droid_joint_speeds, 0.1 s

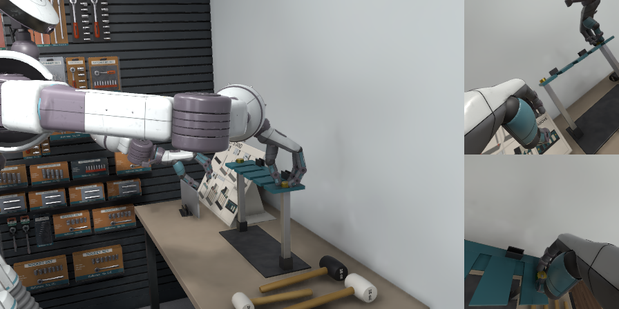R joints 103 45 -91 105 48 -82 86, 770 -177 290, -1 0 -100, 93 -36 -1, 16, tips 19 40 153, 30 76 154, 5 76 154. L joints 86 73 -103 125 -25 -41 104, 645 257 203, 55 -15 -82, -80 21 -57, 34, tips 21 -31 153, 29 -85 154, 6 -85 154. Torso joints 512. Base. Camera 114 -1455 693, 35 91 -22, 93 -37 -4

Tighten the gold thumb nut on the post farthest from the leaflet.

[-0.01, -0.06, 0.01, -0.02, -0.02, -0.17, 0.19, 1.00, 0.000, 0.000, 0.000, 0.000, 0.000, 0.000, 0.000, 0.000, 0.000, 0.00, 0.00, 0.00, 0.00, 0.00, -0.01, -0.01, 0.72, 0.000, 0.000, 0.000, 0.000, 0.000, 0.000, 0.000, 0.000, 0.000, 0.000, 0.000, 0.000, 0.00]
